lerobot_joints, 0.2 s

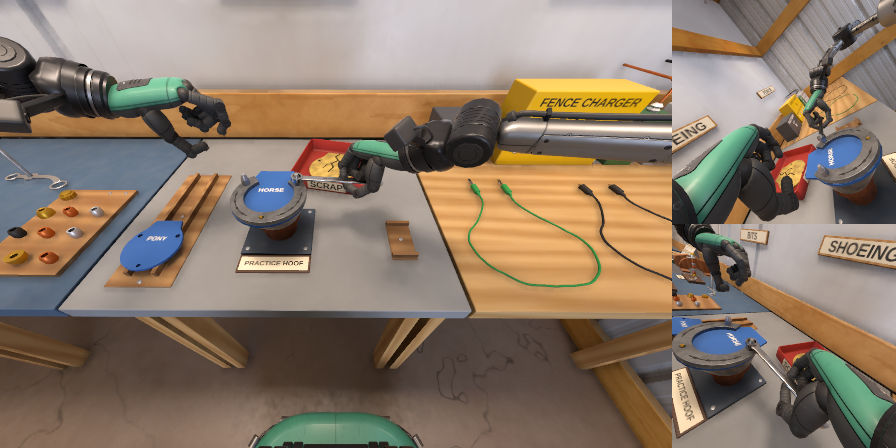R joints 122 52 -111 117 82 -29 48, 524 -21 98, -2 42 -91, 85 48 20, 0, tips 17 43 106, 19 52 108, 6 46 62, -10 44 55, -22 42 51. L joints 95 71 -72 95 145 -57 -62, 549 202 184, 17 -51 -84, -26 80 -54, 16, tips 17 -25 106, 17 -69 108, 6 -44 74, -10 -40 66, -22 -39 59. Torso joints 170. Base. Head 0 34. Camera 184 0 372, 68 0 -73, 0 -100 0
{"right_j1.pos": 122.5, "right_j2.pos": 52.5, "right_j3.pos": -110.6, "right_j4.pos": 116.7, "right_j5.pos": 82.5, "right_j6.pos": -28.9, "right_j7.pos": 47.5, "right_grip.pos": 0, "right_thumb_x.pos": 17.1, "right_thumb_y.pos": 43.3, "right_thumb_z.pos": 105.7, "right_index_x.pos": 19.0, "right_index_y.pos": 52.5, "right_index_z.pos": 107.9, "right_middle_x.pos": 6.0, "right_middle_y.pos": 45.8, "right_middle_z.pos": 62.0, "right_ring_x.pos": -9.9, "right_ring_y.pos": 43.7, "right_ring_z.pos": 55.4, "right_little_x.pos": -21.8, "right_little_y.pos": 41.9, "right_little_z.pos": 51.0, "left_j1.pos": 94.8, "left_j2.pos": 71.0, "left_j3.pos": -72.0, "left_j4.pos": 94.6, "left_j5.pos": 145.4, "left_j6.pos": -57.5, "left_j7.pos": -62.0, "left_grip.pos": 17, "left_thumb_x.pos": 16.8, "left_thumb_y.pos": -25.3, "left_thumb_z.pos": 106.2, "left_index_x.pos": 17.3, "left_index_y.pos": -68.9, "left_index_z.pos": 107.5, "left_middle_x.pos": 5.8, "left_middle_y.pos": -43.6, "left_middle_z.pos": 73.8, "left_ring_x.pos": -9.5, "left_ring_y.pos": -40.3, "left_ring_z.pos": 66.0, "left_little_x.pos": -21.6, "left_little_y.pos": -39.3, "left_little_z.pos": 59.4, "t1.pos": 170.5, "forward.pos": 0.0, "left.pos": 0.0, "turn_left.pos": 0.0, "pan.pos": -0.1, "tilt.pos": 34.4}

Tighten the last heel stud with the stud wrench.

{"right_j1.pos": 123.3, "right_j2.pos": 53.9, "right_j3.pos": -110.4, "right_j4.pos": 124.5, "right_j5.pos": 62.9, "right_j6.pos": -35.2, "right_j7.pos": 72.9, "right_grip.pos": 0, "right_thumb_x.pos": 19.6, "right_thumb_y.pos": 55.8, "right_thumb_z.pos": 97.2, "right_index_x.pos": 22.1, "right_index_y.pos": 39.5, "right_index_z.pos": 98.9, "right_middle_x.pos": 6.0, "right_middle_y.pos": 46.0, "right_middle_z.pos": 61.0, "right_ring_x.pos": -10.0, "right_ring_y.pos": 43.9, "right_ring_z.pos": 54.9, "right_little_x.pos": -21.8, "right_little_y.pos": 42.4, "right_little_z.pos": 49.5, "left_j1.pos": 94.9, "left_j2.pos": 71.1, "left_j3.pos": -72.0, "left_j4.pos": 94.8, "left_j5.pos": 145.3, "left_j6.pos": -57.4, "left_j7.pos": -61.9, "left_grip.pos": 16, "left_thumb_x.pos": 16.9, "left_thumb_y.pos": -25.7, "left_thumb_z.pos": 106.2, "left_index_x.pos": 17.3, "left_index_y.pos": -68.9, "left_index_z.pos": 107.5, "left_middle_x.pos": 5.8, "left_middle_y.pos": -43.6, "left_middle_z.pos": 73.9, "left_ring_x.pos": -9.5, "left_ring_y.pos": -40.3, "left_ring_z.pos": 66.0, "left_little_x.pos": -21.4, "left_little_y.pos": -39.3, "left_little_z.pos": 59.1, "t1.pos": 170.5, "forward.pos": -0.1, "left.pos": -0.1, "turn_left.pos": 0.0, "pan.pos": 0.0, "tilt.pos": 34.4}
